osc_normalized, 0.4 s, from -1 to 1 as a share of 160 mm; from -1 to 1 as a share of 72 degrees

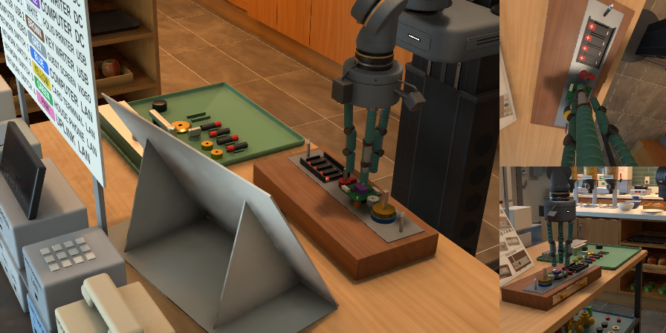R 472 346 926, 1 0 -100, -53 -85 -1, 33. Camera 1228 1229 1567, -44 -75 -49, -86 50 1

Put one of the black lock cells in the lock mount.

[0.109, -0.513, 0.110, -0.004, -0.007, 0.094, 0.48]
